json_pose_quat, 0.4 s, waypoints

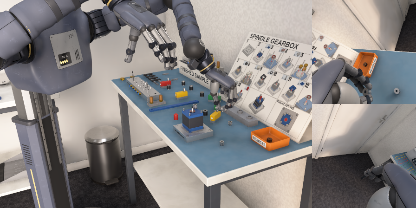R 559 -182 384, 0 0 -100, 100 0 0, 96, tips 15 -12 123, 21 106 124, 4 106 125, -13 107 122, -28 104 102. L 615 190 128, -1 -1 -100, -98 -19 1, 6, tips 15 -35 124, 24 -55 125, 6 -57 125, -10 -43 56, -22 -41 51. Base. Camera 939 -806 575, -47 80 -38, 87 49 -5
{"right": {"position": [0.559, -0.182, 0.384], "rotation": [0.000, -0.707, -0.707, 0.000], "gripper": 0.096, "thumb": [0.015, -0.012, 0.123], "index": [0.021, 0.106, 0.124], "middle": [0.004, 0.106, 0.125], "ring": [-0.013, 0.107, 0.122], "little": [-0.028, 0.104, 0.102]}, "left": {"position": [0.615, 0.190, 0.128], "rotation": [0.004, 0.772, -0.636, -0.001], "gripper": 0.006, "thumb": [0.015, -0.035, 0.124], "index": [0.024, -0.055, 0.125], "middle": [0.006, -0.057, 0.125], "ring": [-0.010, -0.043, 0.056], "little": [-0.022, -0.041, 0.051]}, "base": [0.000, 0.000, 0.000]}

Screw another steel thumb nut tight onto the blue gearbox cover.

{"right": {"position": [0.559, -0.183, 0.383]}, "left": {"position": [0.556, 0.174, 0.133], "rotation": [0.000, 0.955, -0.296, -0.003], "gripper": 0.000, "thumb": [0.017, -0.046, 0.120], "index": [0.022, -0.048, 0.123], "middle": [0.006, -0.052, 0.123], "ring": [-0.010, -0.042, 0.057], "little": [-0.021, -0.041, 0.052]}}
